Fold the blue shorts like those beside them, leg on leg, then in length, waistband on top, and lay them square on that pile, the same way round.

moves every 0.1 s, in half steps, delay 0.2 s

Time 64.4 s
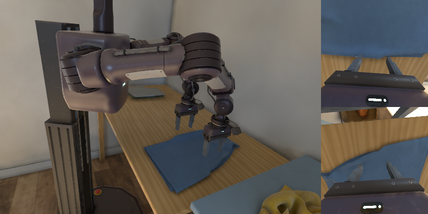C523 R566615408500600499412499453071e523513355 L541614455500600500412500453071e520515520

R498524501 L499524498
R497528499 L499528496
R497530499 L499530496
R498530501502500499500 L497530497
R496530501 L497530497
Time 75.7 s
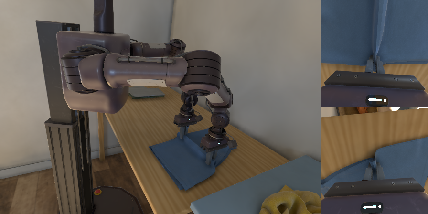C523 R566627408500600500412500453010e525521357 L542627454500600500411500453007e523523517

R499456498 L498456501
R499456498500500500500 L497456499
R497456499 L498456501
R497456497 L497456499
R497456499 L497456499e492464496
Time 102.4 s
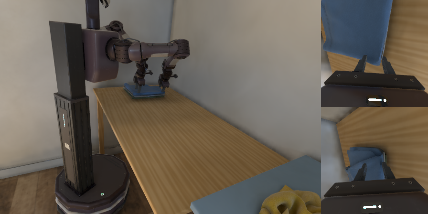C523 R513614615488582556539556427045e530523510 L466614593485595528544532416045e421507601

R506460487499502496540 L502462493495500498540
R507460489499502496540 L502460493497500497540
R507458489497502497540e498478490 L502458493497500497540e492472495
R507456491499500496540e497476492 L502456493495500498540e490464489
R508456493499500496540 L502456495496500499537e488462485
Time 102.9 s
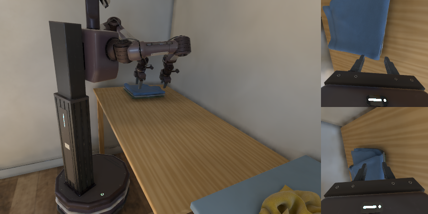C523 R516604612491583555539553425048e530518505 L467604590488596525545528415066e418501602

R506456493497502497540 L502454493497500499500e488468490
R506452493 L501452496497500497500e484474497
R505452496499500498500 L499452498495500498500e482476498
R506454498499500496500 L501454497e484472491
R504458499 L501458497497500499500e487468481
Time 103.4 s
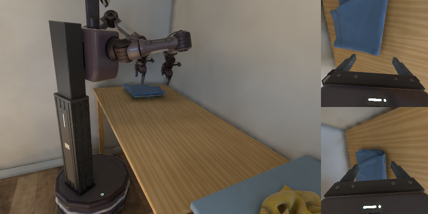C523 R518592610494584554540551424104e529512501 L468591589489597521545524414110e414492600

R503468497 L499468498497500499500e489476487
R501478497499500498500 L497478499
R500488500 L497488499499500498500
hold
hold
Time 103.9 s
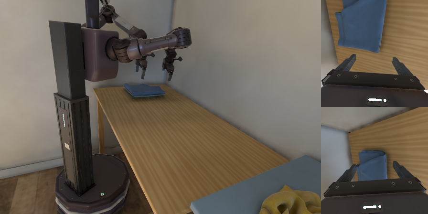C523 R520583610496585553541550424109e528509499 L469583589490598519545521413110e410485597

L497500499
hold
hold
hold
hold
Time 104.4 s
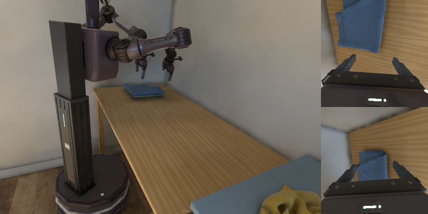C523 R520583610496585553541550424109e528508500 L469583589491598519546521413110e409484598

hold
hold
hold
hold
hold
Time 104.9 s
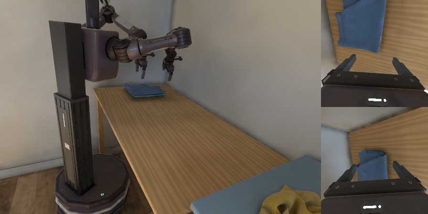C523 R520583610496585553541550424109e528508500 L469583589491598519546521413110e409484598

hold
hold
hold
hold
hold
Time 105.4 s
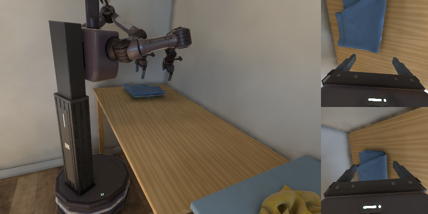C523 R520583610496585553541550424109e528508500 L469583589491598519546521413110e409484598

done
